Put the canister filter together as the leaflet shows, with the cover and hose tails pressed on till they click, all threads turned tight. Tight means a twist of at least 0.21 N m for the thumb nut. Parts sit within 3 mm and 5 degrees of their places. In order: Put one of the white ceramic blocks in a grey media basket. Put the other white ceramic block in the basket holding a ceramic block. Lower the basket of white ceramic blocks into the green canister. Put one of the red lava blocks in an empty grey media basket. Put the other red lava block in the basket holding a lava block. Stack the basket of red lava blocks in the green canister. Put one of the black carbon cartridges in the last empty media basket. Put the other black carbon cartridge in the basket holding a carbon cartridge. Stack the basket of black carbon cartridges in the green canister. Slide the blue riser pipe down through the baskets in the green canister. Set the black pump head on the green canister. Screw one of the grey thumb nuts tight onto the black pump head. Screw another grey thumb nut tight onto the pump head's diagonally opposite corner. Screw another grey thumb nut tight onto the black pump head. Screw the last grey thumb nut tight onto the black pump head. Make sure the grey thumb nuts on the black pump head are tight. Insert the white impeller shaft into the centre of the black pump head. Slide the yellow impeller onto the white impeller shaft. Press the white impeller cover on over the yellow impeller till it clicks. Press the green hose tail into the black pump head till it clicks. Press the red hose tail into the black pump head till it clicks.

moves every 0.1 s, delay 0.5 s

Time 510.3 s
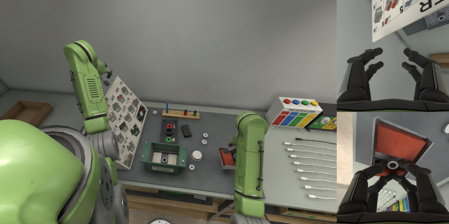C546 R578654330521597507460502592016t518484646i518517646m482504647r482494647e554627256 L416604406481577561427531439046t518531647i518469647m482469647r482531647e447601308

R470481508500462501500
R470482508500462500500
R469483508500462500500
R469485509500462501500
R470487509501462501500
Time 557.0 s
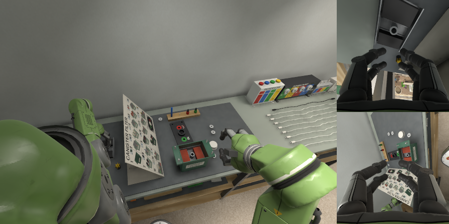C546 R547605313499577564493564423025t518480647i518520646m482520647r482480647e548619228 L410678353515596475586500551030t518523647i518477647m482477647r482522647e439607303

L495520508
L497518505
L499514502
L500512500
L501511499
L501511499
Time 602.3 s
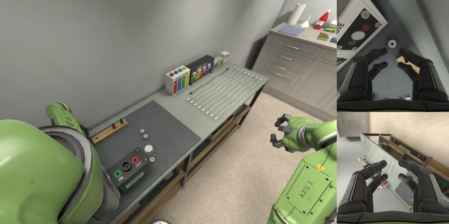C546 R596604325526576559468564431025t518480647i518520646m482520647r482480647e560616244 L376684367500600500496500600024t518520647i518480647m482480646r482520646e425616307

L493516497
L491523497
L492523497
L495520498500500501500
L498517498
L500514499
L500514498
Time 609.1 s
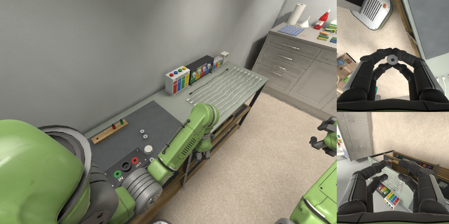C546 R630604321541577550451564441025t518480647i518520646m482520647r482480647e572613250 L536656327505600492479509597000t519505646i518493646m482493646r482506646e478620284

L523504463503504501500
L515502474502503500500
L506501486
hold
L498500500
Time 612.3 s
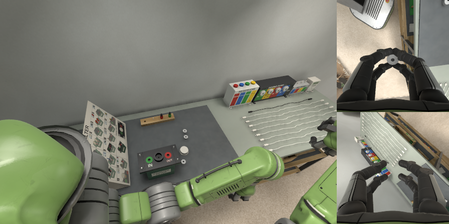C546 R630604321540577550451564441025t518480647i518520646m482520647r482480647e571613248 L562659294500600500495500600000t519505646i518493646m482493646r482506646e493624275

B503498518
B506496532
B508494545
B510493556
B511493564
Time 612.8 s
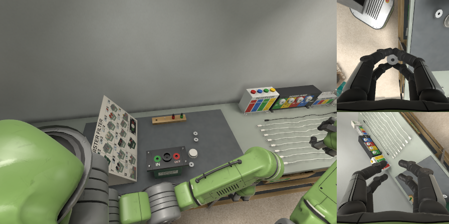C546 R630604320541577550451564441025t518480647i518520646m482520647r482480647e572613249 L563659294500600500495500600000t519505646i518493646m482493646r482506646e493624274

B513492570
B513491574
B513491575
B513492573
B512492569
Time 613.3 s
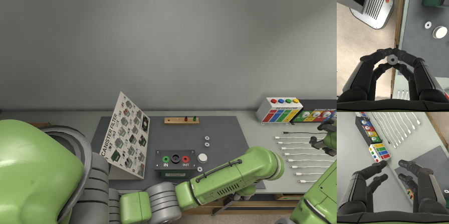C546 R630604321540577550451564441025t518480647i518520646m482520647r482480647e572613248 L563659294500600500495500600000t519505646i518493646m482493646r482506646e494624275

B511493562
B509494554
B508495543
B505496530
B503497517
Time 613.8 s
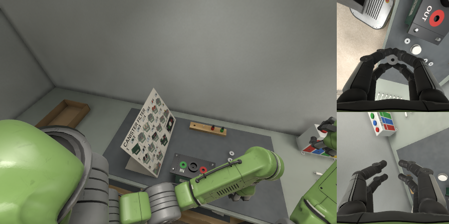C546 R630604321540577550451564441025t518480647i518520646m482520647r482480647e572613248 L563659294500600500495500600000t519505646i518493646m482493646r482506646e493624275

hold
hold
hold
hold
hold
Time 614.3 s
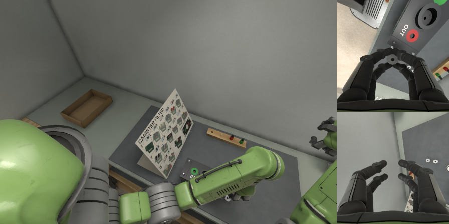C546 R630604320540577550451564441025t518480647i518520646m482520647r482480647e572613249 L562659294500600500495500600000t519505646i518493646m482493646r482506646e493624274

L490504501
L482509500e484505497
L482511500e483504497
L487510499
L493510499
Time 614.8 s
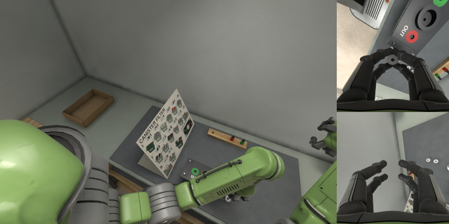C546 R630604321540577550451564441025t518480647i518520646m482520647r482480647e572613250 L563659294500600500495500600000t519505646i518493646m482493646r482506646e493624275

L498508500
L500504500
hold
hold
hold
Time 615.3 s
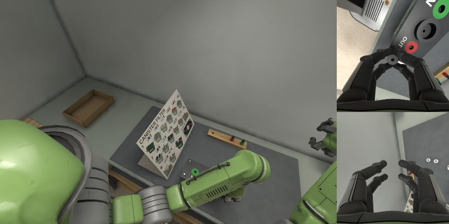C546 R630605321541577550451564441025t518480647i518520646m482520647r482480647e572614250 L556665294500600500495500600000t519505646i518493646m482493646r482506646e487627274

hold
hold
L499502500
L499505499
L499506499
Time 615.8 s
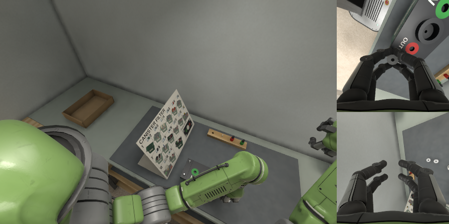C546 R630605321540577550451564441025t518480647i518520646m482520647r482480647e571614249 L556667294500600500495500600000t519505646i518493646m482493646r482506646e486628273

L499505499500502500500
L499502499500511500500
L499500499500523500500t500496499i500506498m500504499r500497499
L499500499500537500500m500503499
L499500499499548500500i500506498
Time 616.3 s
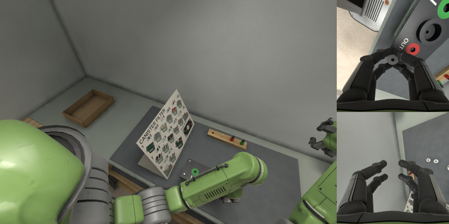C546 R630605321540577550451564441025t518480647i518520646m482520647r482480647e572614249 L556668294500600500495500600000t519505646i518493646m482493646r482506646e486629273

L499500500499552500500
L499500500500553499500t499496498r500496498
L499500499500553499500i500507498m500504499r500495498
L499500499500554499500t499497499i500507497m500505498
L499499499500554499500
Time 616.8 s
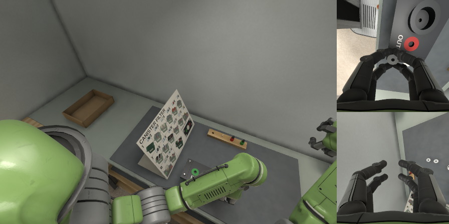C546 R630605321540577550451564441025t518480647i518520646m482520647r482480647e572614249 L556669294499600500537501593000t519505647i518492647m482494646r482507646e486628273

R499499499 L499499499500553499500
L499500499500553500500
L499500499500554500500
L499499499500554499500
L499499499499553499500
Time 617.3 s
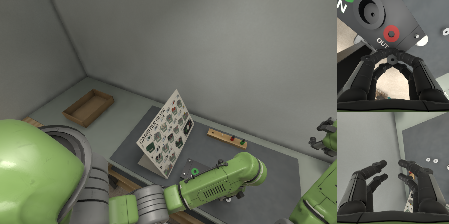C546 R630605321540577550451564441025t518480647i518520646m482520647r482480647e572614249 L556669294500600500598501519000t519503646i518494646m482494646r482507646e485624273

L499499499499554500500
L499499499500552500500
L499499499500542499500
L499499499500530499500
L498499500500516500500i500506498m500504499
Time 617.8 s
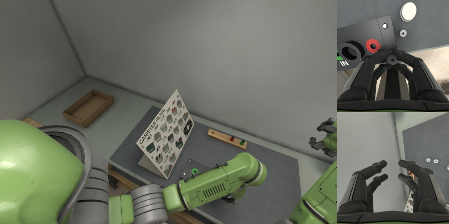C546 R630605321540577550451564441025t518480647i518520646m482520647r482480647e572614249 L556669294500600500569500428000t519503646i518494646m482494646r482507646e483619273

L499499500500506500500t500498499i500505498m500503499r500496498
hold
hold
hold
Lt499501499i500502498m500500499r500498499
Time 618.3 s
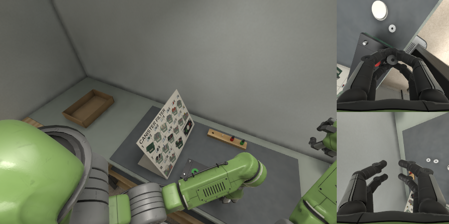C546 R630605321540577550451564441025t518480647i518520646m482520647r482480647e572614249 L556669294500600500500500400000t519502646i518494646m482494646r482507646e483616272

Lt499507500i500496500m500495500r500503500
Lt499511501i500491501m500492501r500507501
Lt500511501i500491501m500492501r500507501
Lt500508500m500493501r500507500
L498500499t500502500r500503500
Li500499500m500499500r500501500
L499500499500497500500
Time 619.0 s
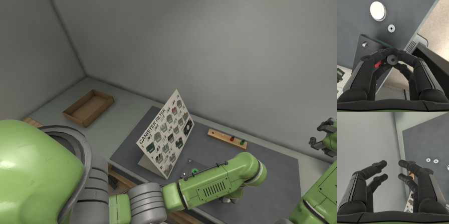C546 R630605321540577550451564441025t518480647i518520646m482520647r482480647e572614249 L556669294499600499498499400000t519505646i518494646m482493645r482508646e483615273

L499499499500482500500m500501500r500499500
L499499500500465500500
L499500500500453500500
L499500500501448500500
L499500499501446501500
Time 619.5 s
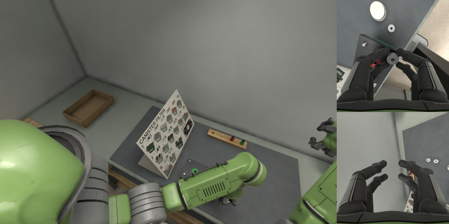C546 R630605321540577550451564441025t518480647i518520646m482520647r482480647e572614249 L556669294499600499498499400014t518515647i518485647m482484647r482516646e483615273

L499500499500445500500
L499500500500444500500
L498500499500445500500
L499499499500445500500
L499499499500445501500
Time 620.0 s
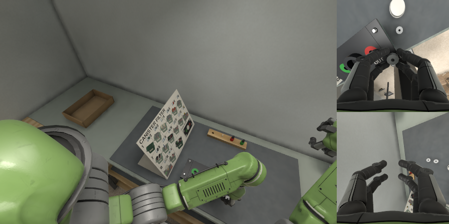C546 R630605321540577550451564441025t518480647i518520646m482520647r482480647e572614249 L556669294500600500560500420014t518515647i518485647m482485647r482515646e483619273

L499500500500445501500
L499500500501445500500
L499499500501445500500
L498499499500445501500
L499500499500445501500
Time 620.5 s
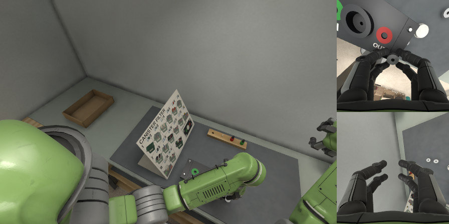C546 R630605321540577550451564441025t518480647i518520646m482520647r482480647e572614249 L556669294500600499599500510014t518515647i518485647m482485647r482515646e484624273

L499500499500445500500
L499499500500445500500
L499499500500445500500
L499500499500445501500
L498500499500445501500
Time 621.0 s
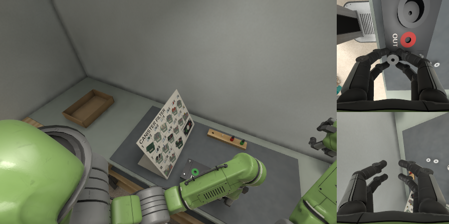C546 R630605321540577550451564441025t518480647i518520646m482520647r482480647e572614249 L556669294500600500542501591014t518515647i518485647m482485647r482515646e485628273

L498499500500445500500
L499499500501445500500
L499499499500445500500
L499500499500445500500
L499500500500445500500
